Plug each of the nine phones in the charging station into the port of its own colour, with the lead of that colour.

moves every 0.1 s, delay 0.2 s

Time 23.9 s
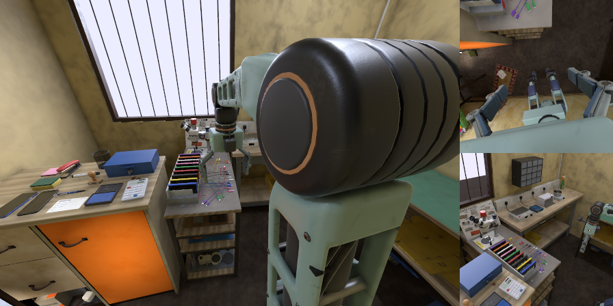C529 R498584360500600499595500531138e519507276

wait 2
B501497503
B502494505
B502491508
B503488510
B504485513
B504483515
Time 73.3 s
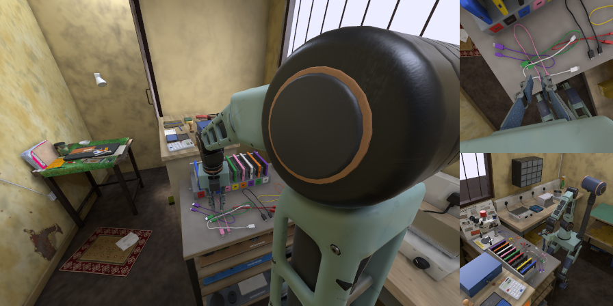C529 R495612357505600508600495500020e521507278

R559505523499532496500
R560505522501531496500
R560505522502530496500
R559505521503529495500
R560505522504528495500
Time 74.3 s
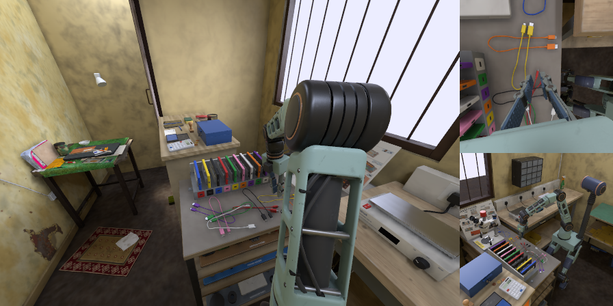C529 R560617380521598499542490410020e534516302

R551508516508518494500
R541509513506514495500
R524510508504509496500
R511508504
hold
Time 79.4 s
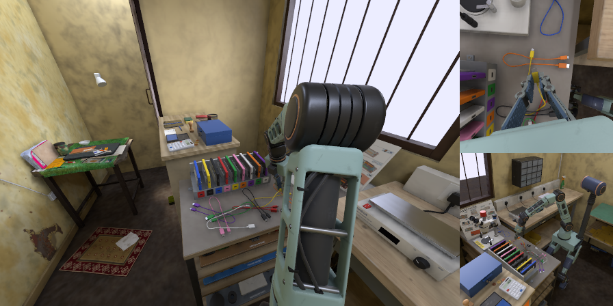C529 R555618386525596515572492431015e531513296

R443504504501456504500
R444507507503458504500
R447511509505462504500
R457515511505470503500
R468517513504479503500
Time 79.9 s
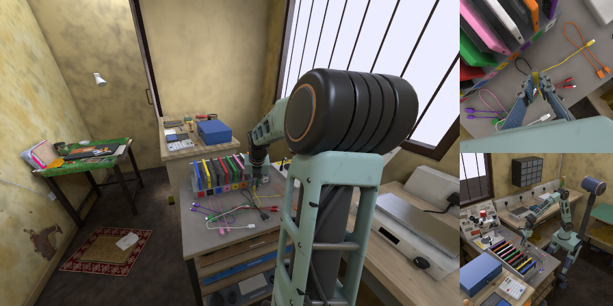C529 R524620388502596527600497505015e530511293

R480519512502488502500e510508519
R492517509
R498512505
R499507502
hold
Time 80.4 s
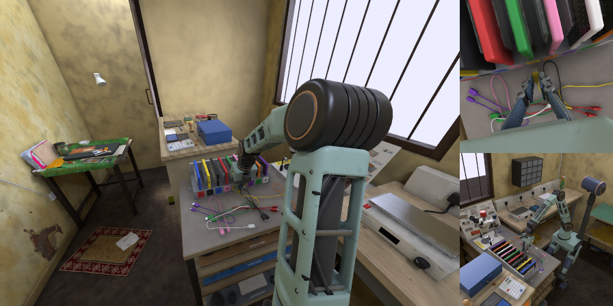C529 R511629394491595530595499531015e533515301

hold
hold
hold
hold
R500500501501500500500
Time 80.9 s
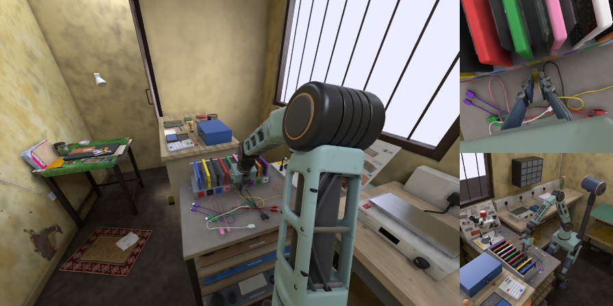C529 R511630394491595530595499531015e533515302

R500500503
R500499504
R499499506
R498500506501500501500
R498500505
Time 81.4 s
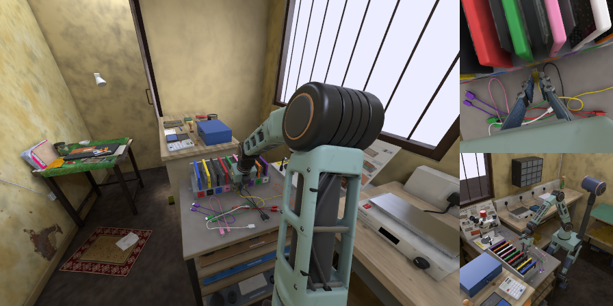C529 R511630395491595531595499531015e534516303

R498500505
R498500506
R498500506
R498501507
R497501509
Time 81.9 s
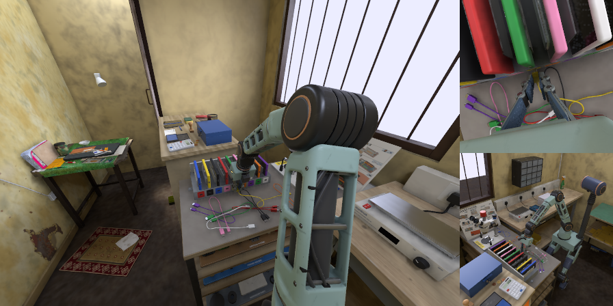C529 R511630398490595531595499531015e534517305

R497501511
R496501512
R496501513
R496501513
R497501510
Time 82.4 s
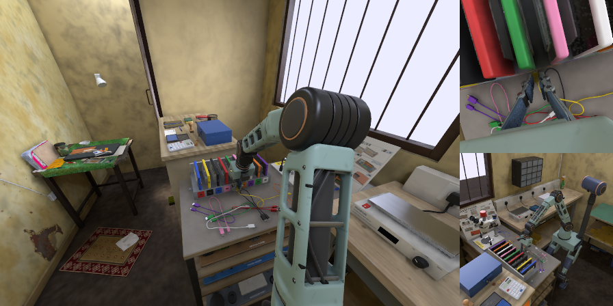C529 R510630400491595530595499531015e533518307

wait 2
R498501508
R499501505502500500510
R499500503502501500509
R501501497
R501497496
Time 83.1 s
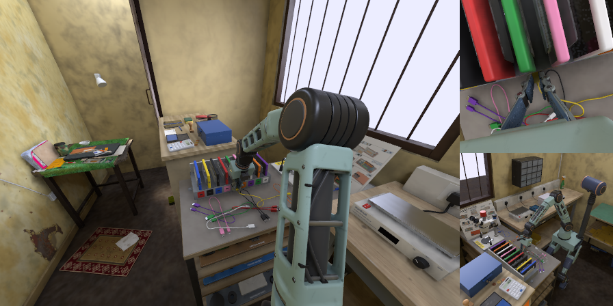C529 R510629400491595531595499531021e533517306

R503493494500500500496
R504487489499504501500
R507483482497510502500
R510484472494522502500
R512489466491533503500
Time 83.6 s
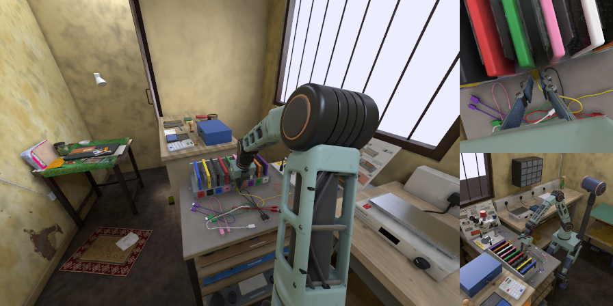C529 R511626396491595531596500526020e532514299

R513494461489542502500
R516497458489549501500
R515499457492551498500
R515498457495552496500
R515498457499552494500
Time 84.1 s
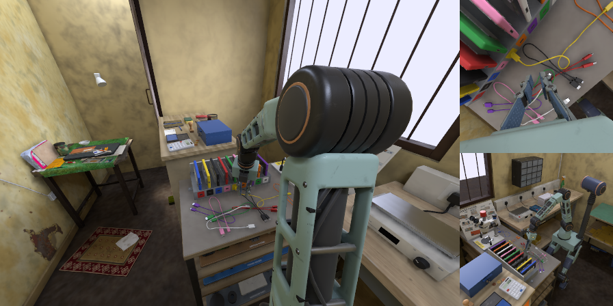C529 R518621376505598517590503456020e525510288

R514499459501549492500
R512502464503544491500
R511505471504536492500
R508507482503523495500
R504507491501512497500
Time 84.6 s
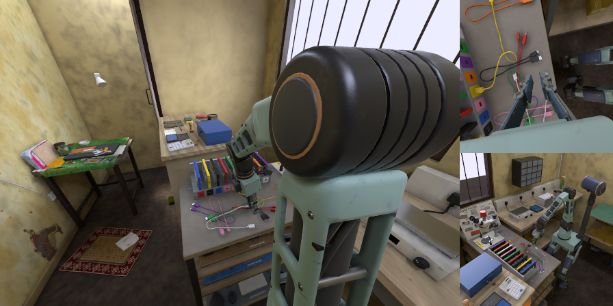C529 R526621355527596505522498402020e522508279

R502505496
R500502499500501500500
hold
hold
R500500500
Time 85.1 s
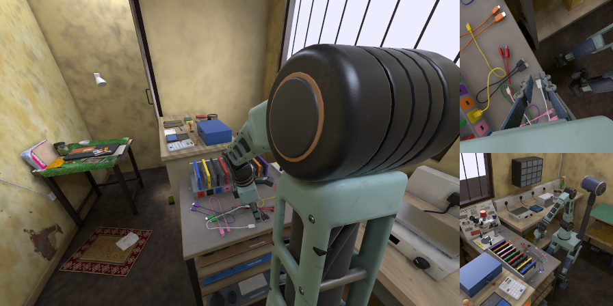C529 R527623351532595502506500400020e522508279

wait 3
R496503500500499500500
R492507499500497500500
R486512498500495500500
R483516497499495500500
R486518498499495500500
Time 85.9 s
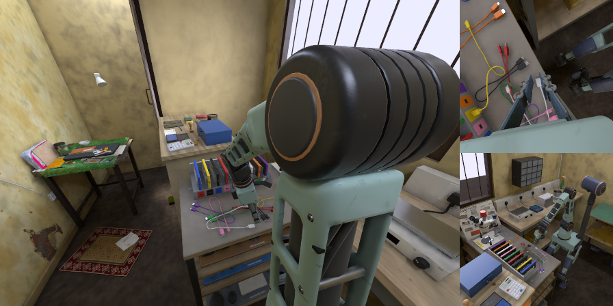C529 R525625351531595503508500400020e521508281

R491517499500496501500
R497515499e503502509
R501513499
R503509501
R502505501
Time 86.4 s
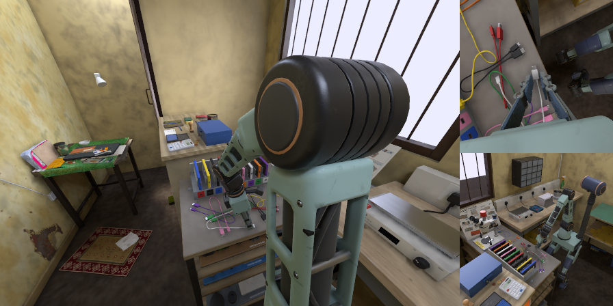C529 R520634350531595504515499401020e521509287

R501503500
hold
hold
R501502500500500500490
R501502500500500500490
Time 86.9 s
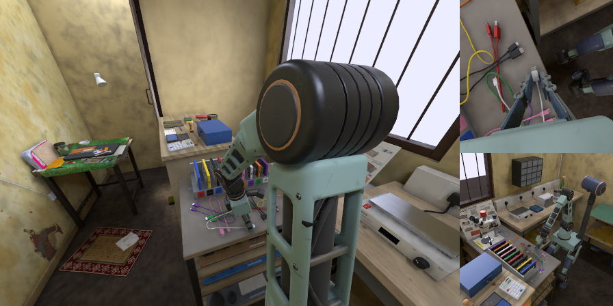C529 R521636350531595504515500401020e521509287

R501502500500500500490
R500502501500500500492
R500502500500500500492
R500502500500500500492
hold
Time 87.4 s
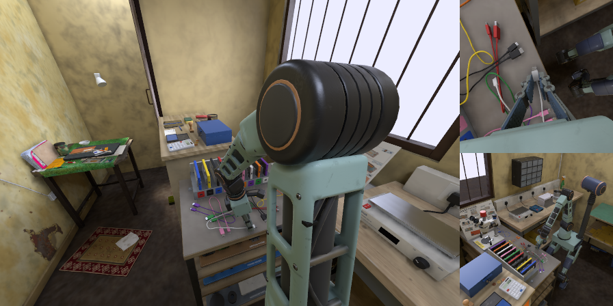C529 R521636350531595504515500401015e521509287

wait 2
Re495500500
hold
R501502500e491500499
Re490501499
R501502500500500499500
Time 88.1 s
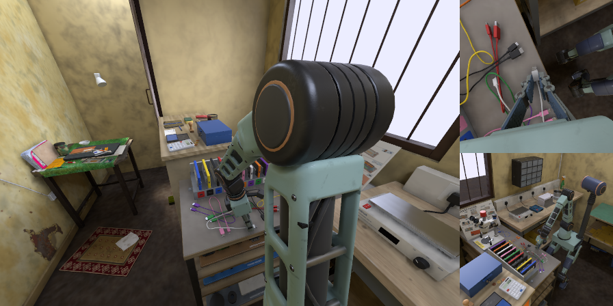C529 R521636350530595504515500401015e519509287

Re492501499
hold
Re490501499
hold
R501500501e491501498
